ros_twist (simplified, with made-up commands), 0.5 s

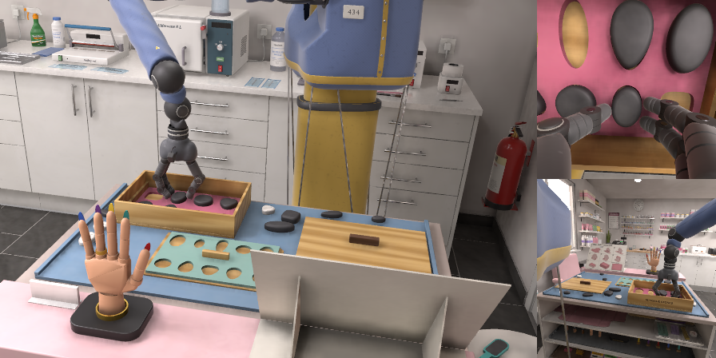R 430 -605 889, 0 0 -100, -27 -96 0, 43, tips 0 -33 176, 15 33 178, -15 31 178. Base. Camera 1942 -504 1629, -90 10 -42, 9 99 5

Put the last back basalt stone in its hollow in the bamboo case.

twist: {linear: {x: 0.097, y: -0.046, z: 0.076}, angular: {x: 0.00, y: 0.00, z: -0.13}}
gripper: {position: 0.045}
thumb: {thumb_x: 0.000, thumb_y: -0.002, thumb_z: 0.003}
index: {index_x: 0.000, index_y: 0.000, index_z: 0.000}
middle: {middle_x: 0.000, middle_y: 0.006, middle_z: 0.000}
cmd_vel: {linear: {x: 0.000, y: 0.000}, angular: {z: 0.000}}
